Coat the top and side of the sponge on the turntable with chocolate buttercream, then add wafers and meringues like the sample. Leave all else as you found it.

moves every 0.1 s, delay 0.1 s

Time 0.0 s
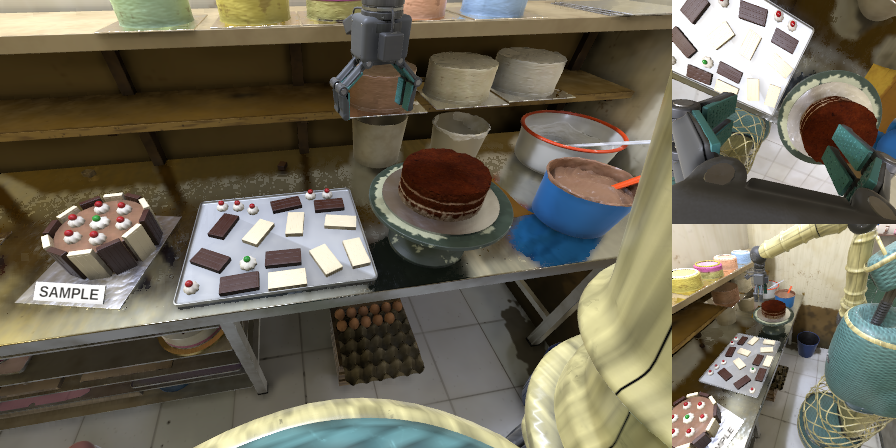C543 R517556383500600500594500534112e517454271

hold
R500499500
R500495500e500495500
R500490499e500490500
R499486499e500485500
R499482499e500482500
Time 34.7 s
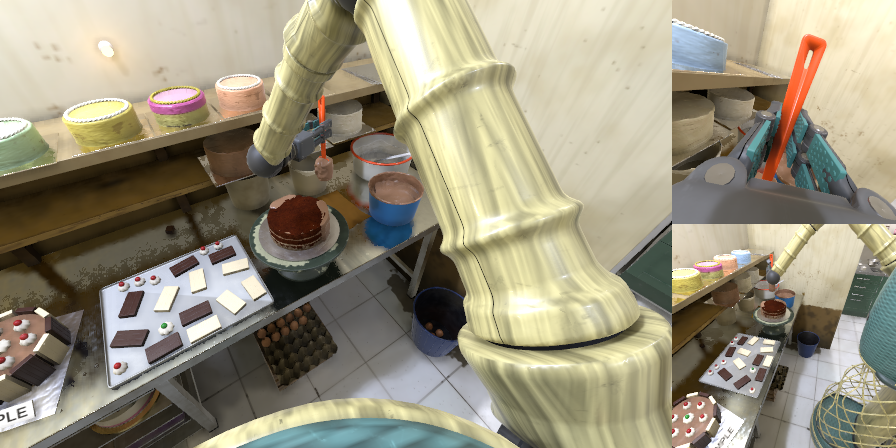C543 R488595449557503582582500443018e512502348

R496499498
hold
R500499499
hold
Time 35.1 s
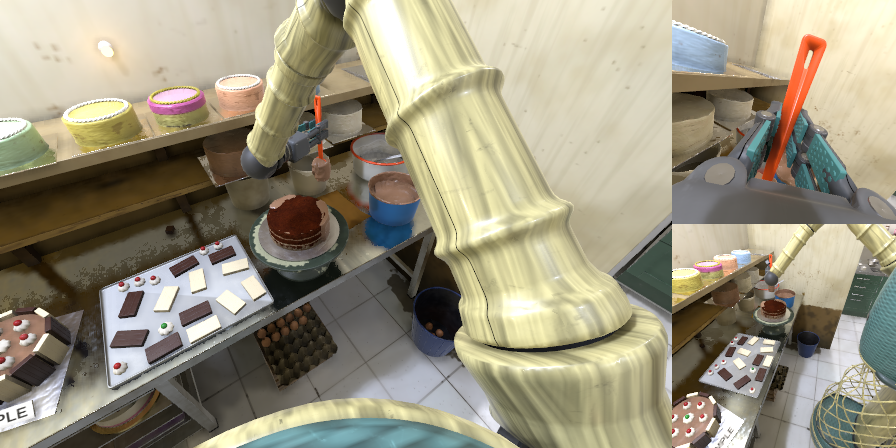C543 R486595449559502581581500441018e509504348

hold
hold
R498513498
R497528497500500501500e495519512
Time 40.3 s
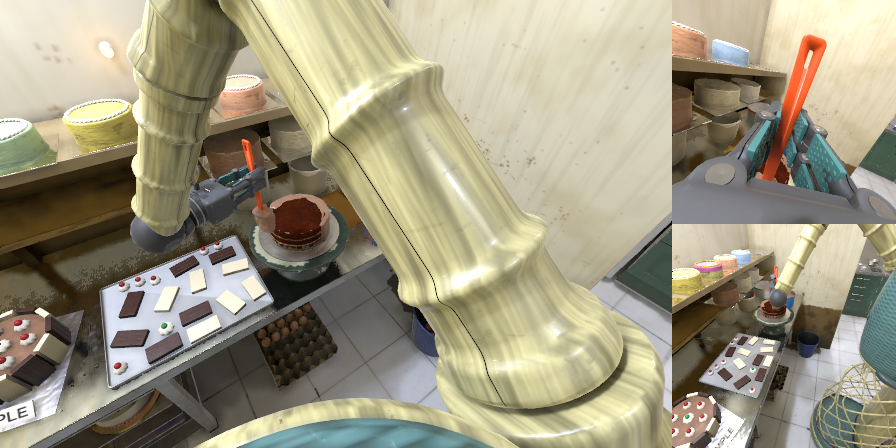C543 R451599390559503581581501441018e482496325

R502549505
R503545506
R503535507499500500500
R503522512
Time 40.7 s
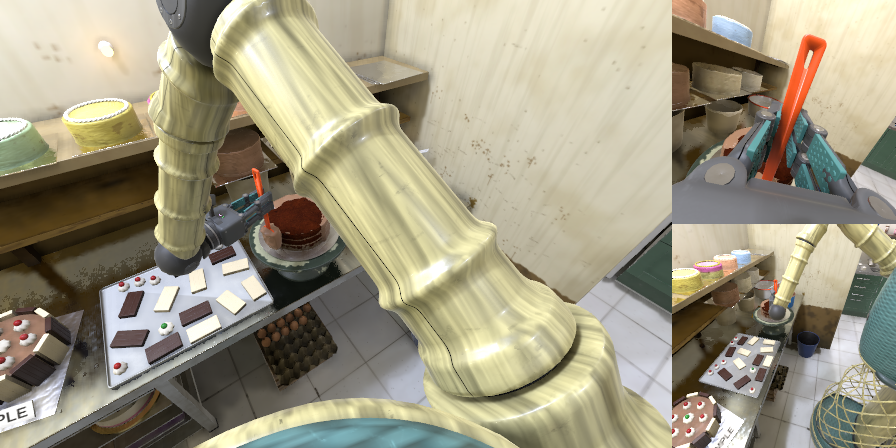C543 R453619392559503581581501441018e476511331

R503512516e508515518
R503505513500498500500e516509520
R505502508500496500500e515502514
R511499499500491500500e512492504
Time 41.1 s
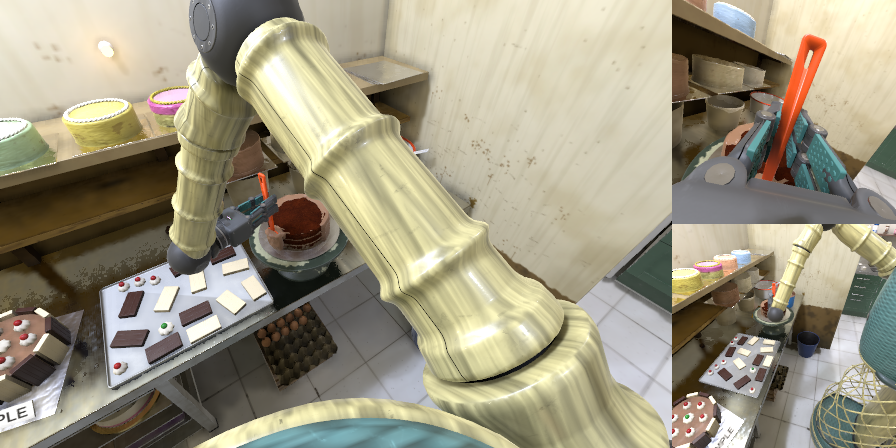C543 R454624398558504582582501442018e478517338

R515498491500487500500
R518498489500484500500
R519499492500483500500
R518500495500483500500
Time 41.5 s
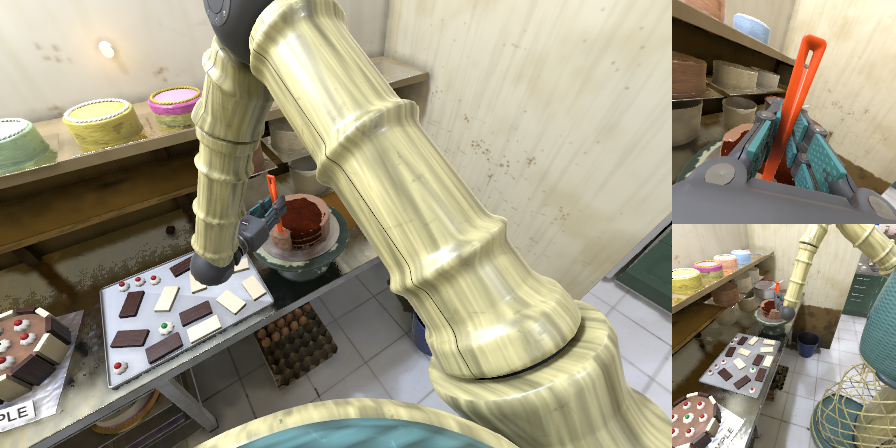C543 R461623395536503593593501464018e484510338

R517500496500483500500
R516499497500482500500
R515499499499482499500
R515500500500483499500
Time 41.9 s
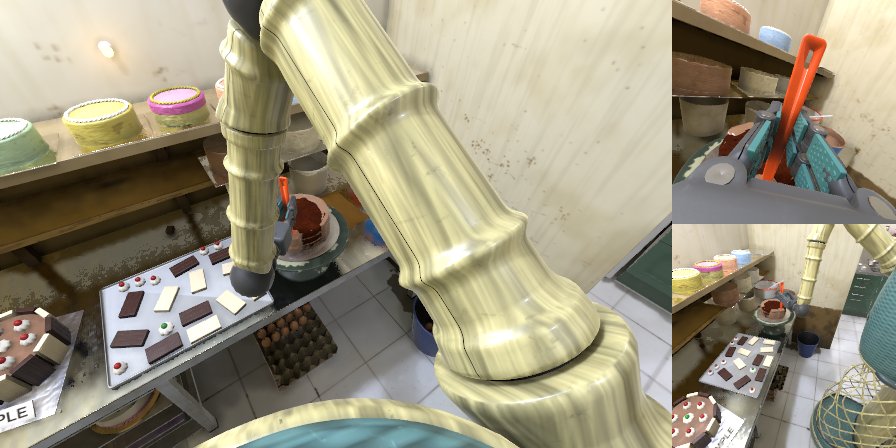C543 R468624394513503599599501487018e487506337

R514500501500483500500
R512500501500483500500
R510499501500485500500
R507495501500490500500
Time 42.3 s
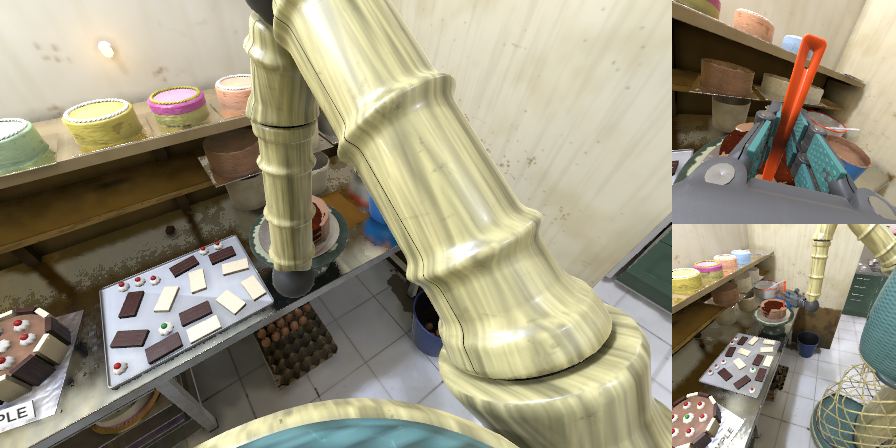C543 R473624394487503599599500513018e491503337

R503489501500494500500
R500477500
R500465499
R500456499
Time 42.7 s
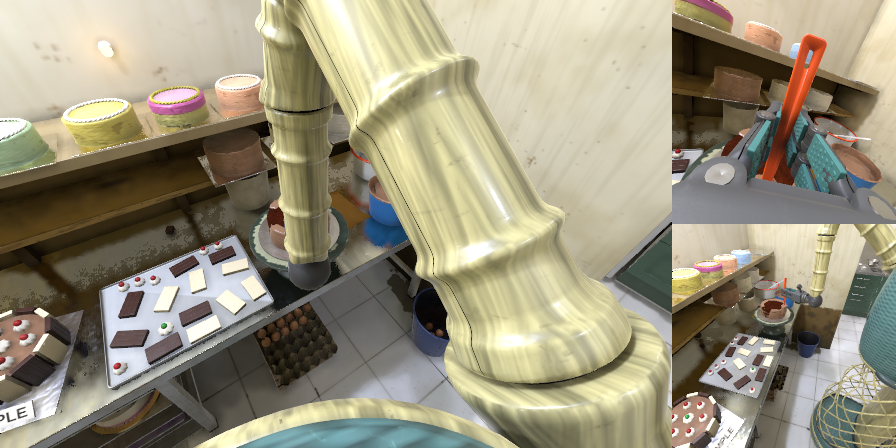C543 R474617395479503598598500521018e495497335

R501456500
R507462506500499501500
R515472512500498502500
R526486521499496503500
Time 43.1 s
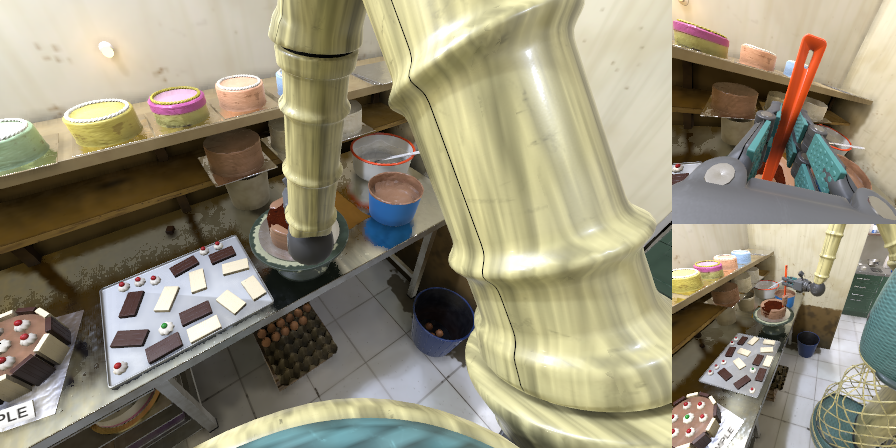C543 R476599397478503598598501522018e504481324

R536496528499495503500
R541502533498495504500
R542504535497495504500
R541504535497495503500
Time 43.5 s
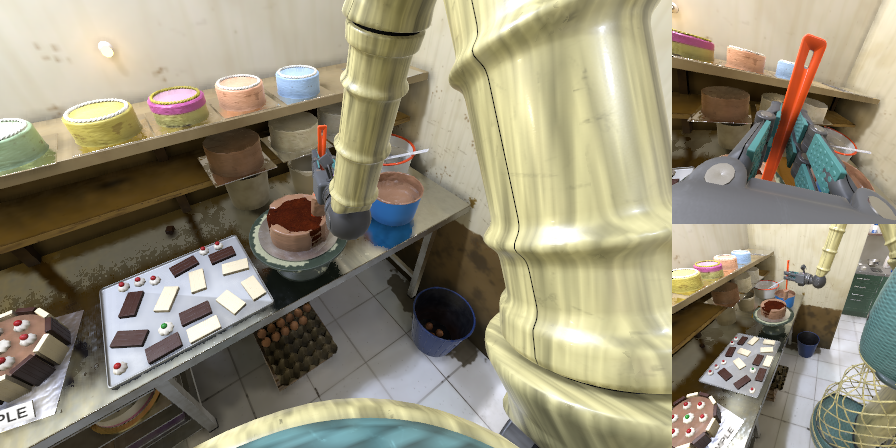C543 R492598409471504596596507528018e521478328

R540504535497495502500
R539505536497495501500
R538506538497495501500
R536506539496495500500
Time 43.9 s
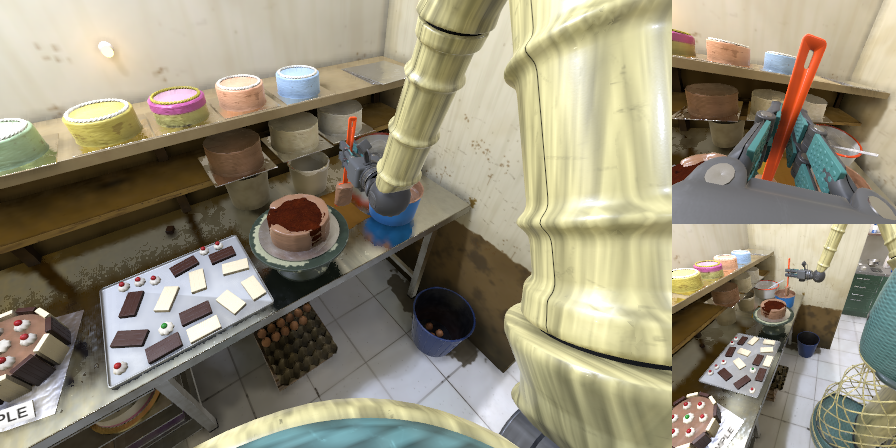C543 R509600426463507593593511536018e541481337

R535507540496494499500
R534508540496494499500
R533509541496494498500
R531510542496494497500
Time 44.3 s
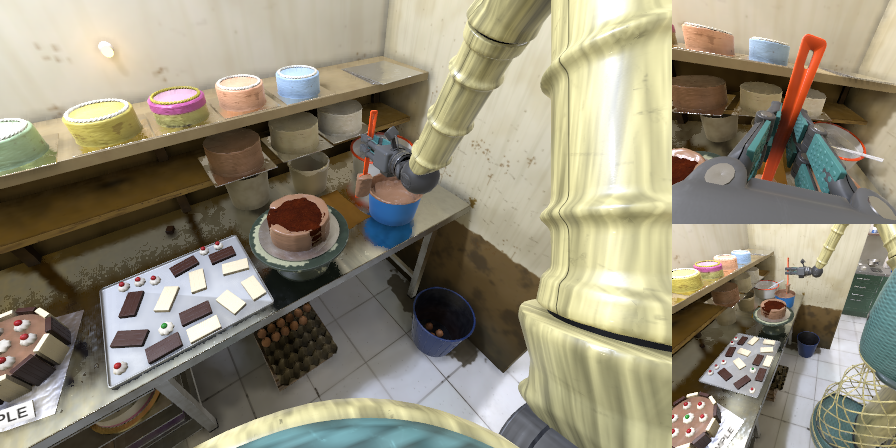C543 R524603444455513589589512543018e558486343

R529511543495494496500
R528511543495494495500
R526512543495494495500
R525514543496494494500
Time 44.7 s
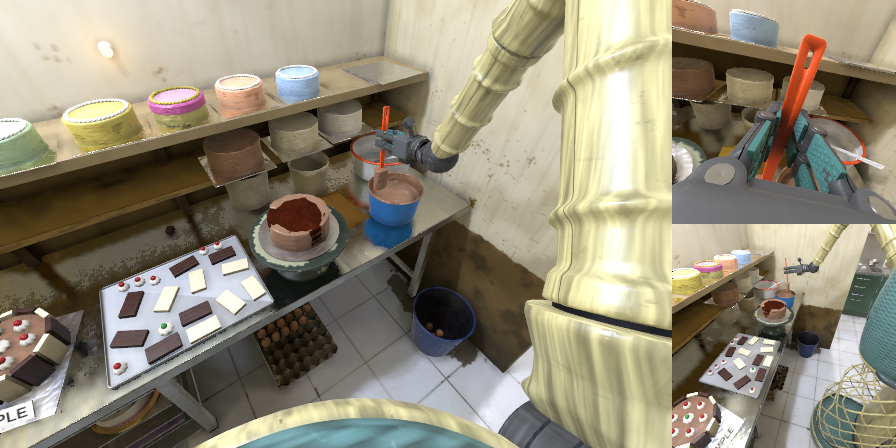C543 R537609463448522583585510551018e569494349

R523515543496495493500e503526519
R520516543496495492500e497528520
R517518541496495491500e494531522
R515526535496495491500
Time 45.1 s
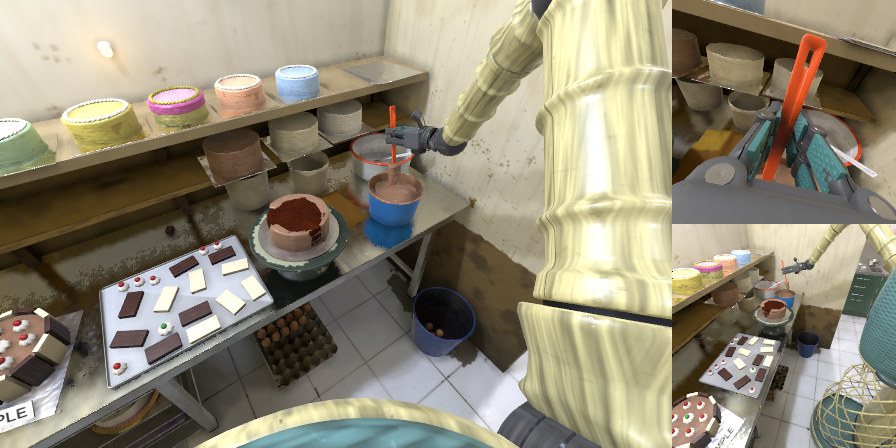C543 R547616482444533576581504558018e572506357

R512534528496496492500
R507544515497498495500
R503550504497500497500
R501553497497501497500
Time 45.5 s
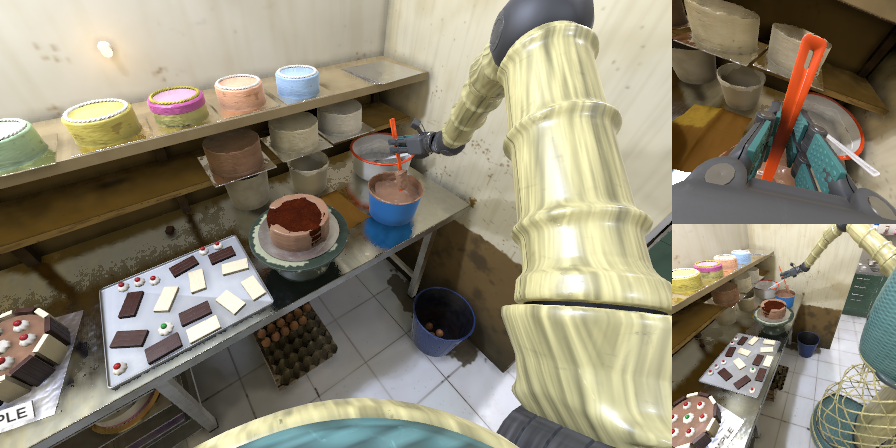C543 R553634492444543571578499562018e569522366

R500552495497500497500
R499549496498500498500
R499544498498500498500
R496530504
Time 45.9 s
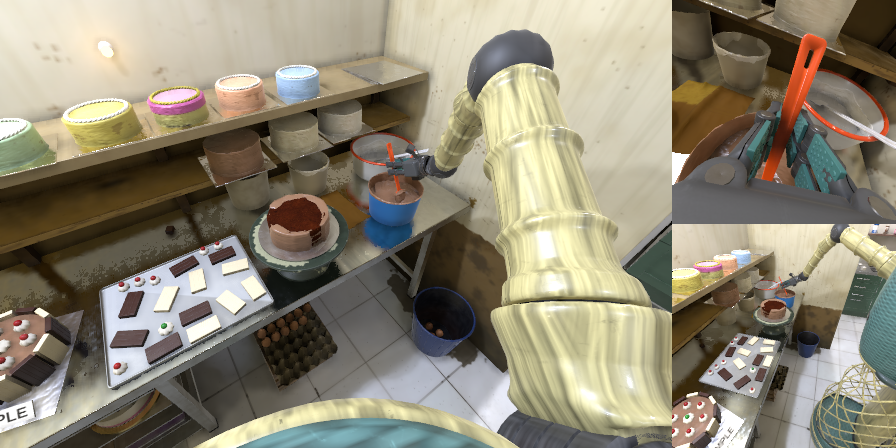C543 R553656491446548569578499562018e568537373

R489515511499500499500
R480505521
R475500528
R479499524
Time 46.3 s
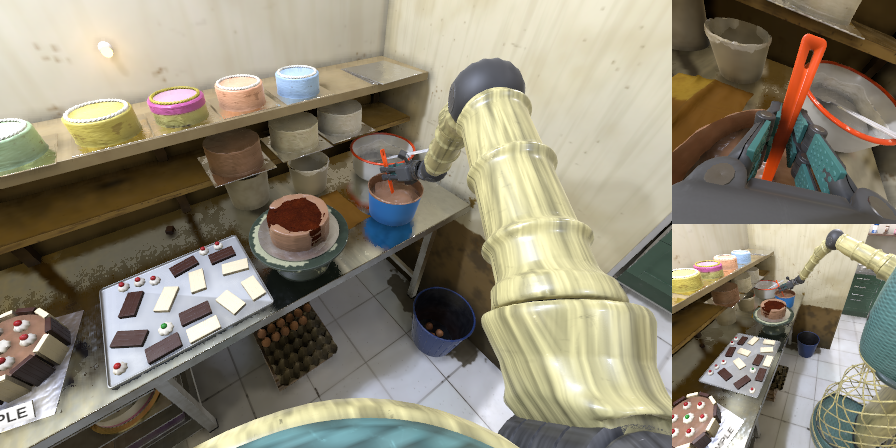C543 R548663498446550568578499563018e563547376

R487499515
R495497506
hold
hold
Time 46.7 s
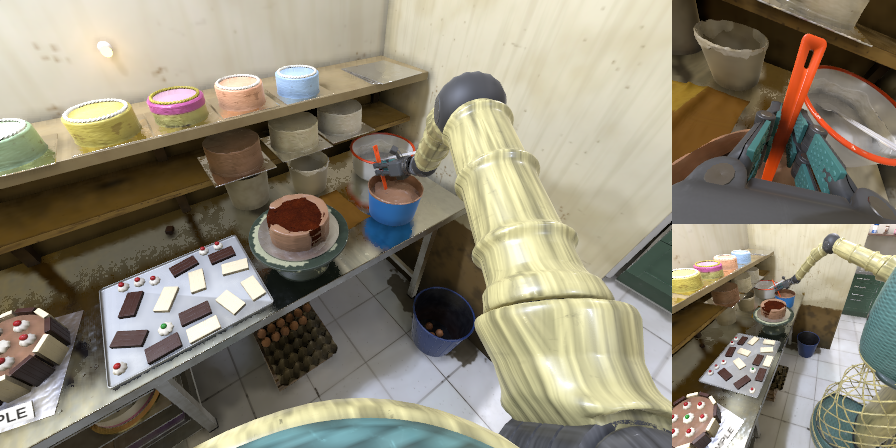C543 R543663504446549568578499562018e558553378

hold
hold
hold
R502499496
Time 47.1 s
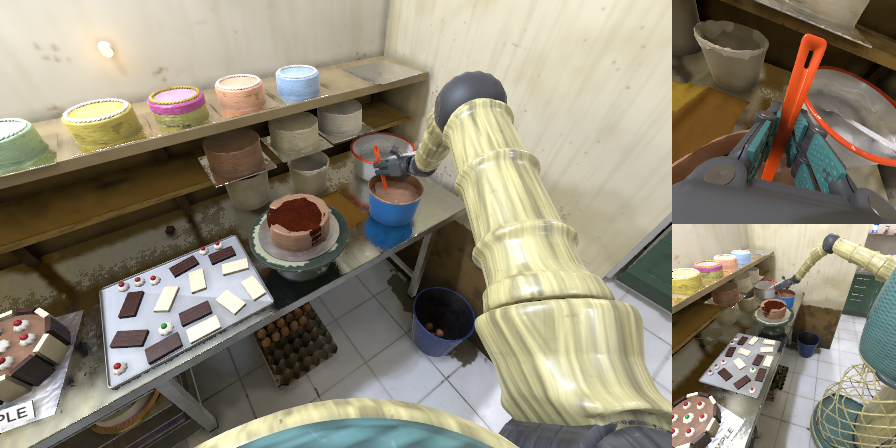C543 R543662504446549568578499562018e559553377

R505499491
R513499482
R519498475499500500500
R521494473
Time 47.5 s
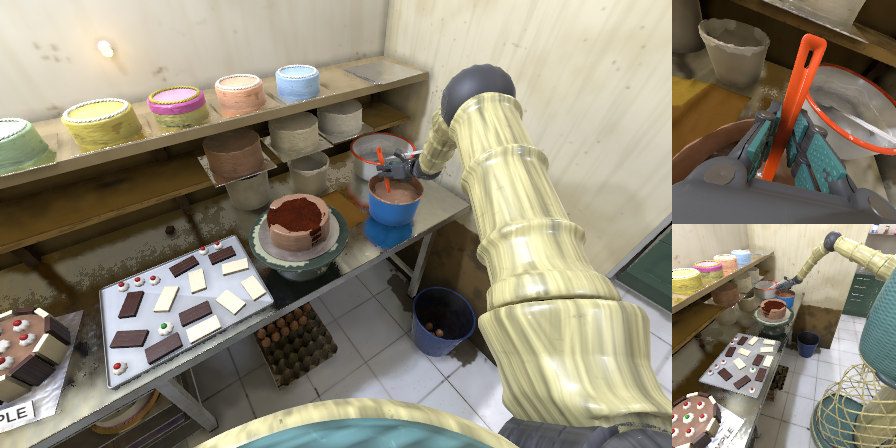C543 R547663499447549569579499562018e561550377

R517488476500499500500
R509474484502497501500e516475491
R502459491503496503500
R500449494504495504500
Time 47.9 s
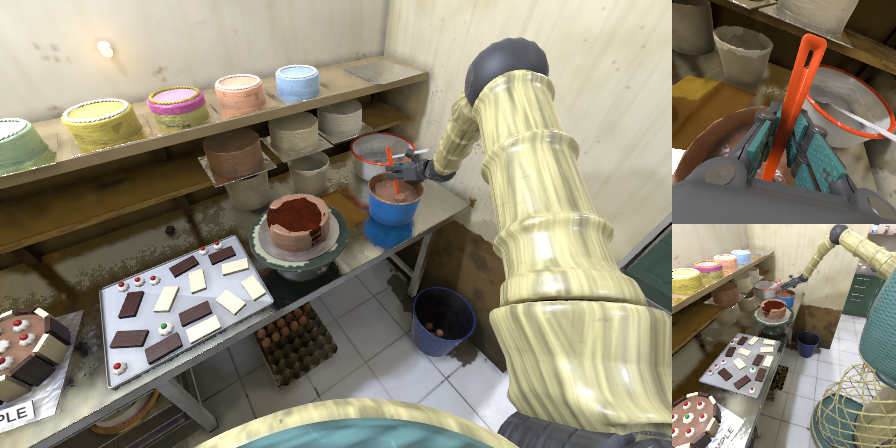C543 R553655490444547569577499563018e567540373

R499444495505494504500
R498442496505494504500
R496443495504494504500
R488448490504492505500
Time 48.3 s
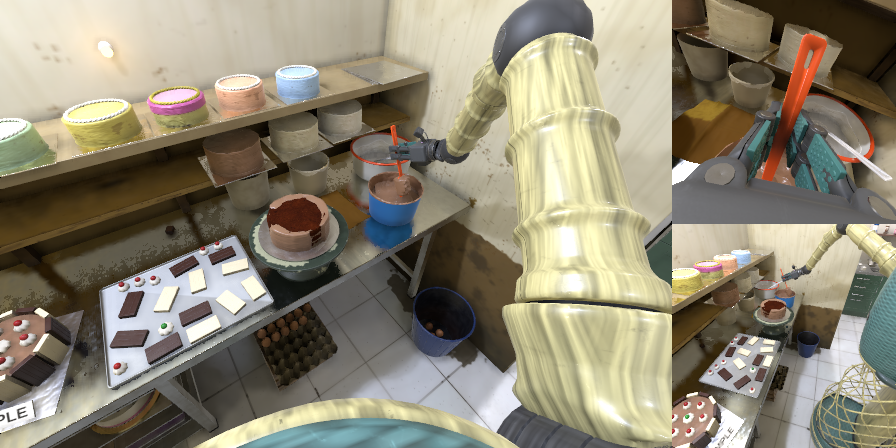C543 R553632488437539567572499569018e572526368

R478454484503489505500
R465465478502487504500
R456475475501486504500e494483491
R452481472500485503500e492487494
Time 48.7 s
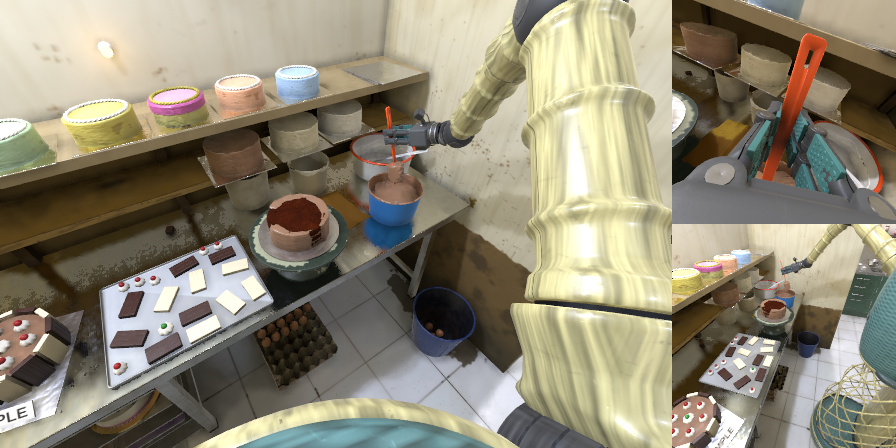C543 R542615480425532557561501580018e572514362

R453482471500485503500
R454484470500485503500
R453485469501485503500
R452486469501485503500
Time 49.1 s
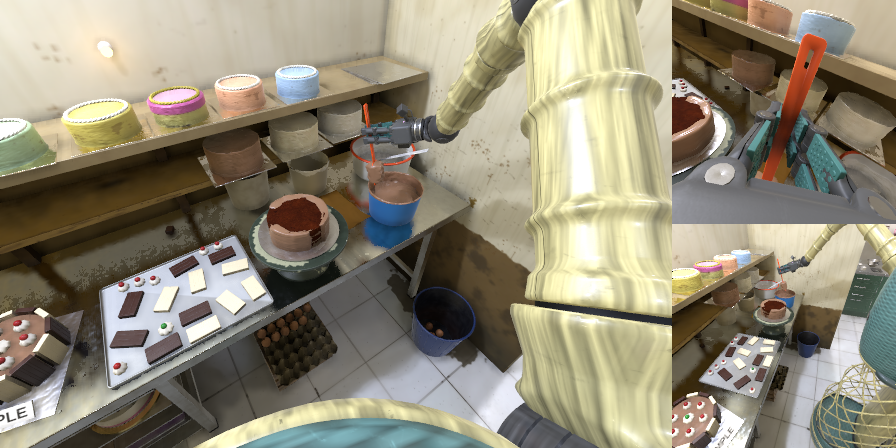C543 R523608467413529540542503591018e568508359

R453487469500485504500
R453488468500485504500e488494497
R454488469500486503500e488495498
R454489468500485503500
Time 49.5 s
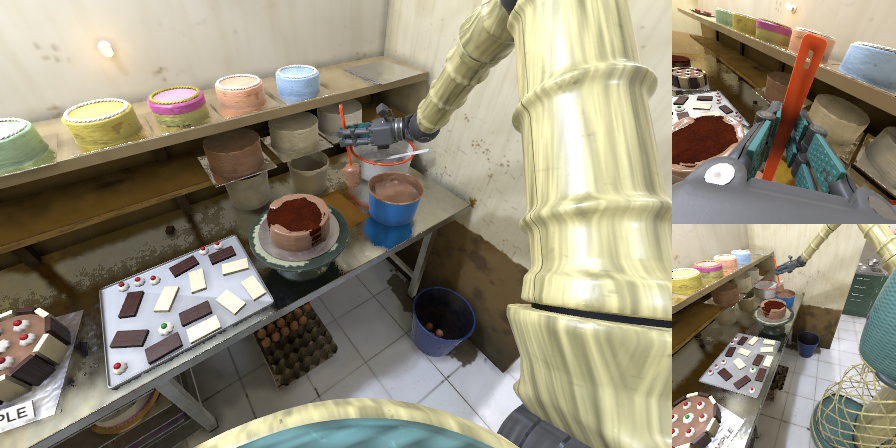C543 R500602452405523519520504598018e561504357

R454490467501485503500
R455492467501486504500
R455492467500486504500
R457493468500485504500
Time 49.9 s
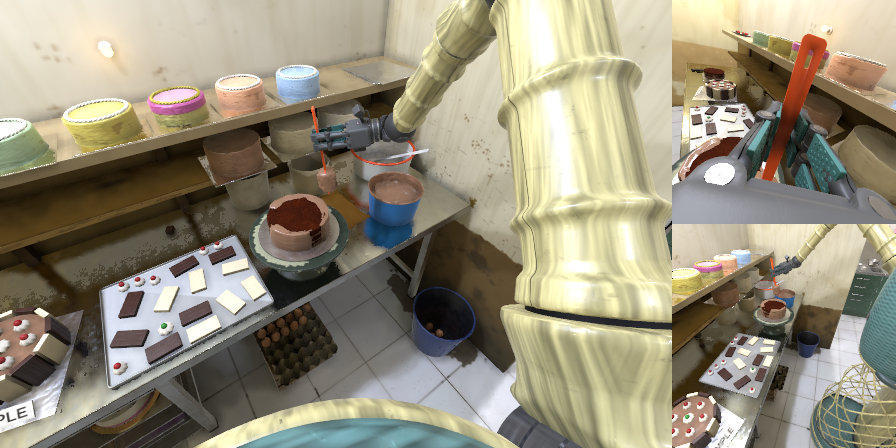C543 R484599439402519501502503600018e555503356

R456494468500485504500
R457495468500486504500e482504502
R457496468500486504500e482504502
R459496469500486504500e480506503
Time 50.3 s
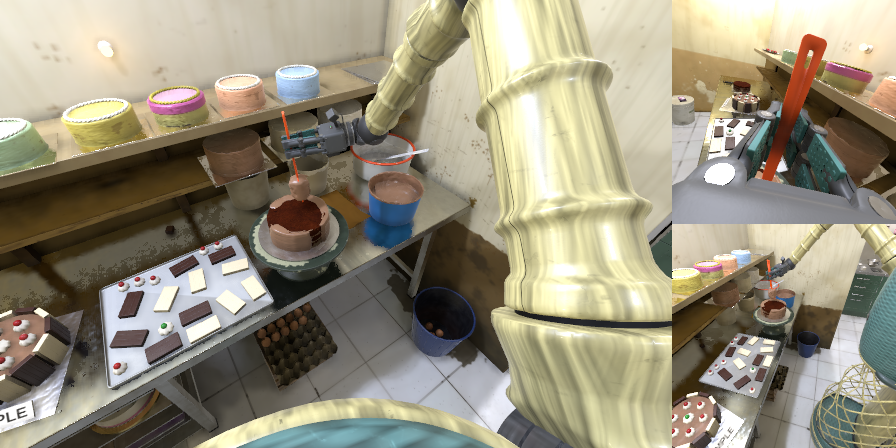C543 R465597425403513480480503598018e547503356

R459497469500486504500
R458499469500487504500
R460499470500487504500
R466499474500489504500
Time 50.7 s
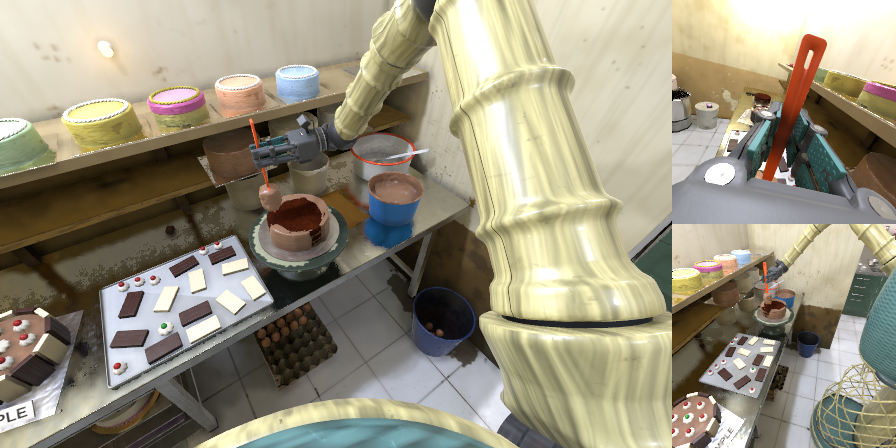C543 R446596410409507459459501591018e534507358

R473499480500491503500
R484499488500494502500
R492500494
R497500497499499501500
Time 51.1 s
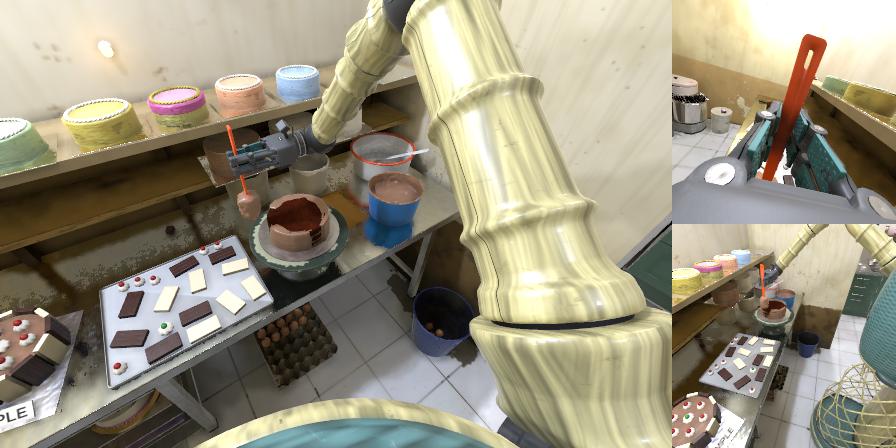C543 R438596404413504450450499587018e528509358

hold
hold
hold
hold
R501513500
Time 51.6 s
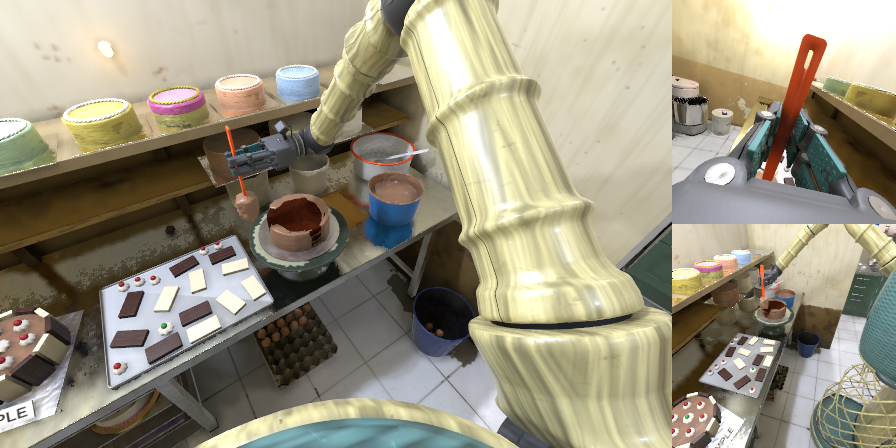C543 R437596404414503450450500586018e528510358

R503529501e500518511
R504543503500500500500e499528516
R506548504e497532516
R507543501e497530514
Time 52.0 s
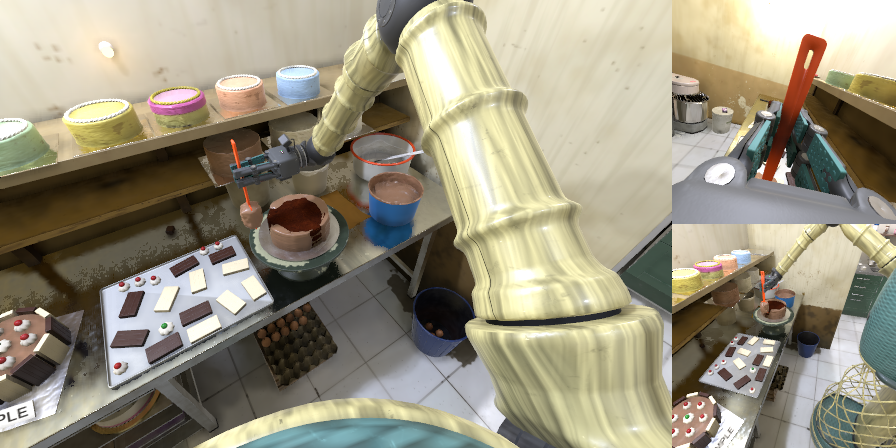C543 R438608405414503450450500586018e527517363

R509532500501500499500e501521510
R514519499501500499500
R518508499
R514503502500502500500
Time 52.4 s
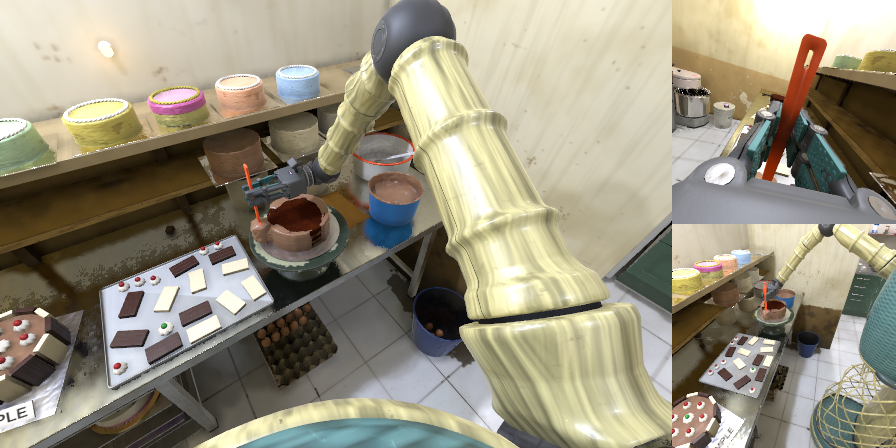C543 R444623405414504450450499586018e529527368

R505500506500505500500
R496500512500510500500
R492499517500514500500
R493499519500517500500
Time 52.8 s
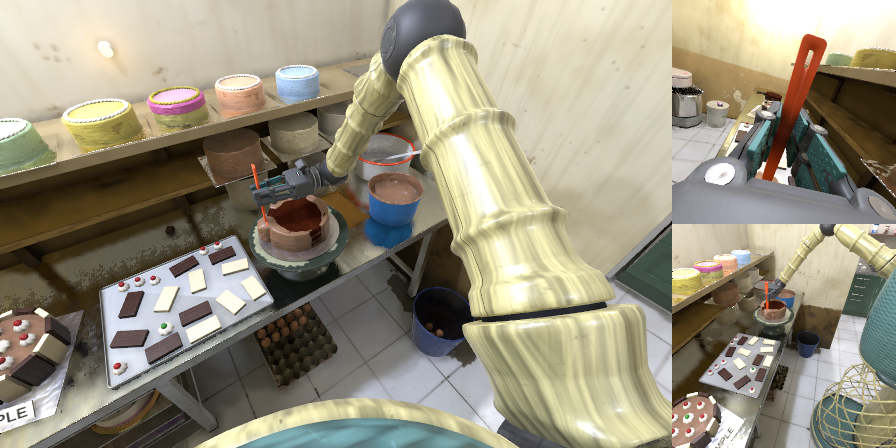C543 R446624408410504457457499590018e531526368

R495499519500519500500
R497499518500519500500
R499499517501519499500
R500499516500519499500
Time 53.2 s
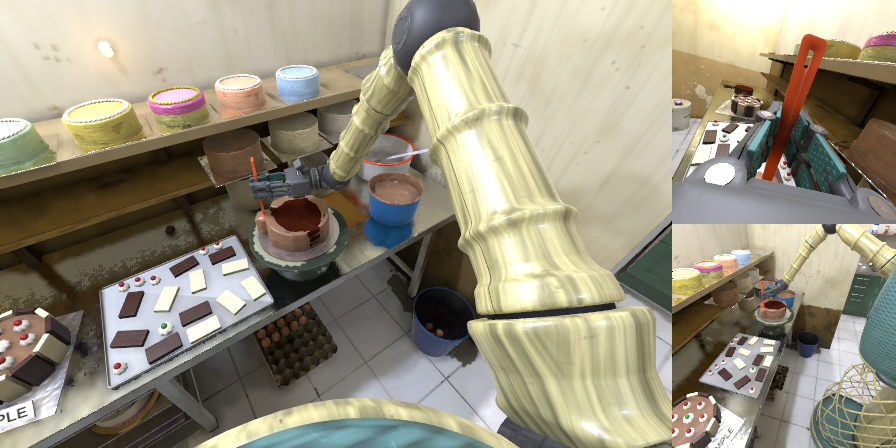C543 R443623417402503482482499598018e535524367

R501499515500519500500
R502499515500519500500
R503499514500519500500
R503499511500517500500e511495498
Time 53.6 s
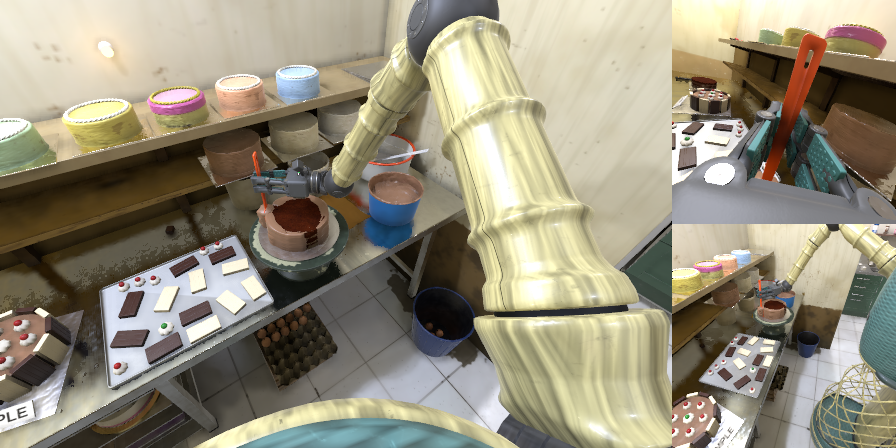C543 R443623424401503510510499600018e540520366

R503498508500516500500
R503494506500511500500
R502488503500506500500
R500476500
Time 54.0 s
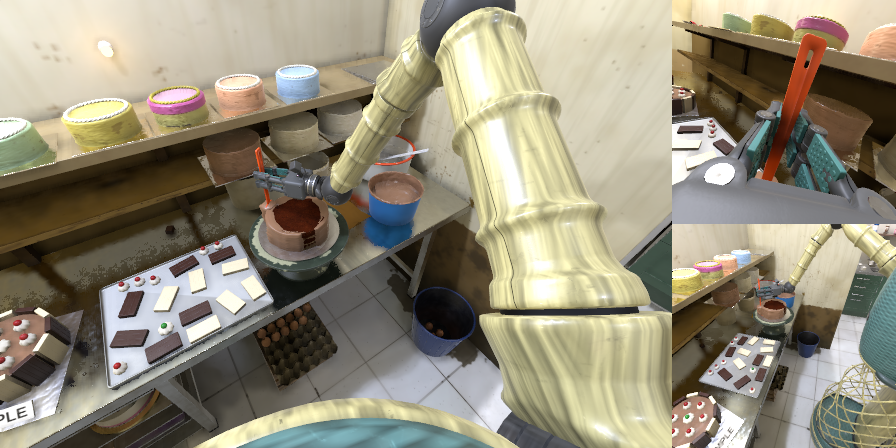C543 R445622428405503532532499595018e543518365

R499463499
R499455500
R501455498
R508463495500501500500
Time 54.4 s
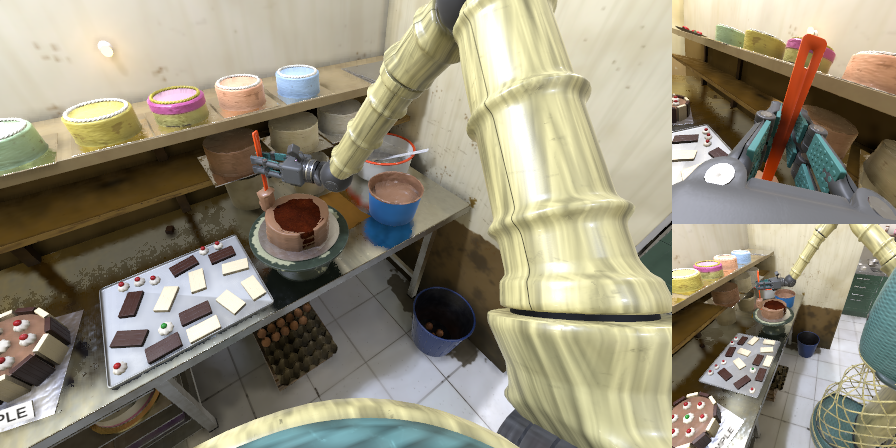C543 R445608428406503534534500594018e546507359

R518472490500502500500
R531485482501503500500
R542493476501504500500
R547497473500504501500
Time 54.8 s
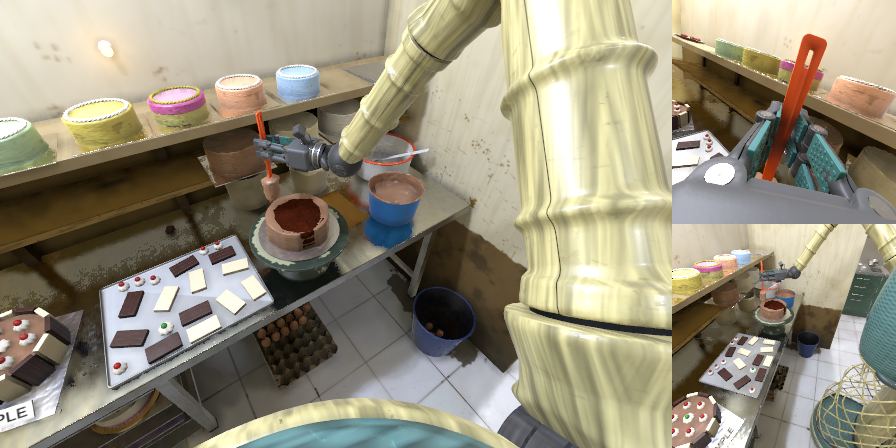C543 R453596424407504537537499593018e554496351

R548498473500504501500
R547499472500504500500
R546499472500504500500
R547499473500504500500
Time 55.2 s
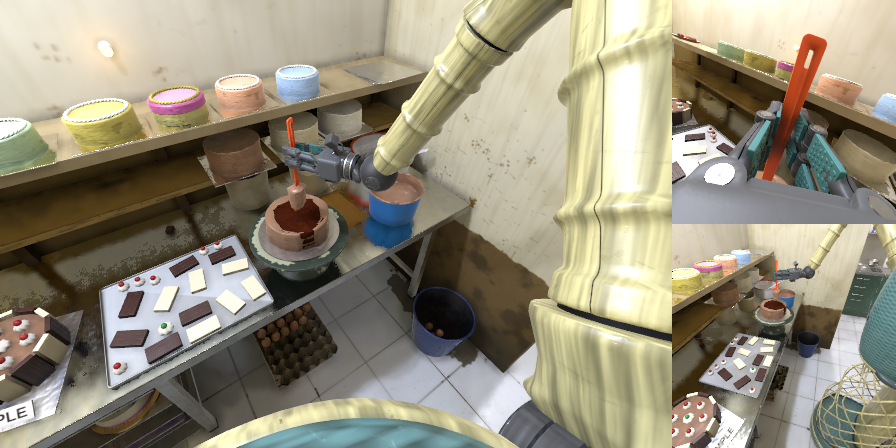C543 R474595412410504543543499590018e568489344

R545498474500504500500
R536498479500503500500
R525499485500502500500
R512500492
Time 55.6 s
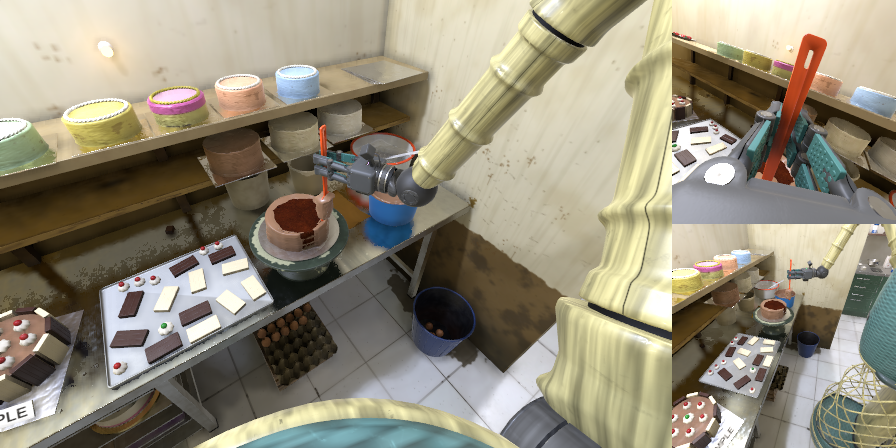C543 R493595401413504548548499588018e582485337

hold
hold
hold
R500500500
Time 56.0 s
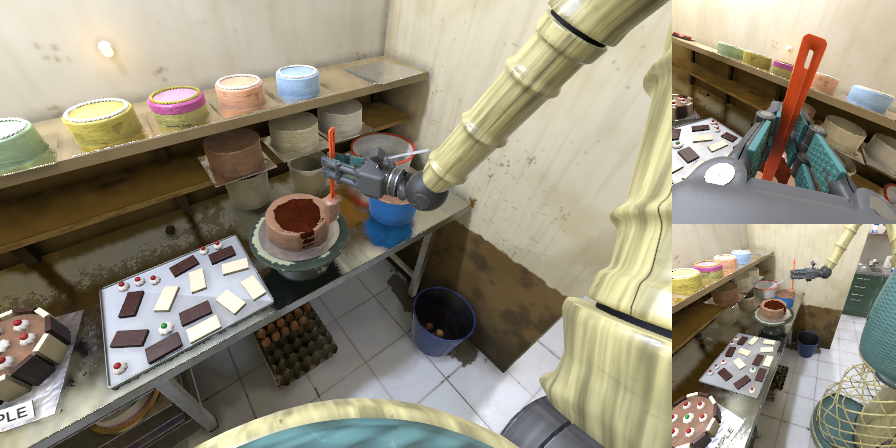C543 R496595399413504549549499587018e585485335

hold
R499502500
R498513500500501500500
R497526501
